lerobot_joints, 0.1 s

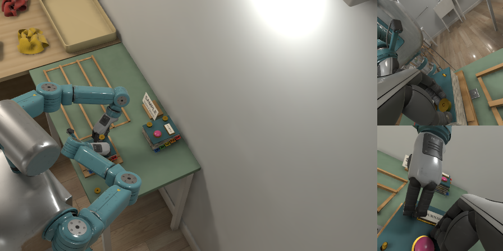R joints 68 -8 -101 89 -154 99 -45, 412 104 77, 13 21 -97, 87 -50 0, 0, tips 21 44 80, 19 38 120, 6 43 74. L joints 73 16 -80 51 96 -106 -135, 467 164 83, 0 0 -100, 99 15 0, 24, tips 13 -26 124, 22 -67 125, 6 -63 124. Torso joints 331. Base. Camera -103 -664 1665, 47 33 -82, 70 -70 12
{"right_j1.pos": 68.4, "right_j2.pos": -7.7, "right_j3.pos": -101.1, "right_j4.pos": 88.9, "right_j5.pos": -154.0, "right_j6.pos": 98.7, "right_j7.pos": -45.0, "right_grip.pos": 0, "right_thumb_x.pos": 20.9, "right_thumb_y.pos": 44.0, "right_thumb_z.pos": 80.3, "right_index_x.pos": 19.1, "right_index_y.pos": 37.7, "right_index_z.pos": 120.0, "right_middle_x.pos": 6.1, "right_middle_y.pos": 43.4, "right_middle_z.pos": 74.3, "left_j1.pos": 73.2, "left_j2.pos": 16.3, "left_j3.pos": -79.5, "left_j4.pos": 51.3, "left_j5.pos": 96.0, "left_j6.pos": -106.2, "left_j7.pos": -135.0, "left_grip.pos": 25, "left_thumb_x.pos": 13.2, "left_thumb_y.pos": -26.2, "left_thumb_z.pos": 124.2, "left_index_x.pos": 21.9, "left_index_y.pos": -67.2, "left_index_z.pos": 125.2, "left_middle_x.pos": 5.8, "left_middle_y.pos": -63.4, "left_middle_z.pos": 124.3, "t1.pos": 331.2, "forward.pos": 0.0, "left.pos": 0.0, "turn_left.pos": 0.0}

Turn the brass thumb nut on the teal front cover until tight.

{"right_j1.pos": 68.2, "right_j2.pos": -7.8, "right_j3.pos": -101.4, "right_j4.pos": 88.5, "right_j5.pos": -154.0, "right_j6.pos": 98.5, "right_j7.pos": -45.0, "right_grip.pos": 0, "right_thumb_x.pos": 21.0, "right_thumb_y.pos": 43.7, "right_thumb_z.pos": 80.1, "right_index_x.pos": 19.0, "right_index_y.pos": 38.6, "right_index_z.pos": 120.7, "right_middle_x.pos": 6.1, "right_middle_y.pos": 43.3, "right_middle_z.pos": 74.9, "left_j1.pos": 73.3, "left_j2.pos": 16.5, "left_j3.pos": -79.5, "left_j4.pos": 51.5, "left_j5.pos": 96.0, "left_j6.pos": -106.1, "left_j7.pos": -134.8, "left_grip.pos": 27, "left_thumb_x.pos": 14.3, "left_thumb_y.pos": -24.2, "left_thumb_z.pos": 124.2, "left_index_x.pos": 21.9, "left_index_y.pos": -68.7, "left_index_z.pos": 125.5, "left_middle_x.pos": 5.8, "left_middle_y.pos": -63.1, "left_middle_z.pos": 124.0, "t1.pos": 330.9, "forward.pos": 0.0, "left.pos": 0.1, "turn_left.pos": 0.0}
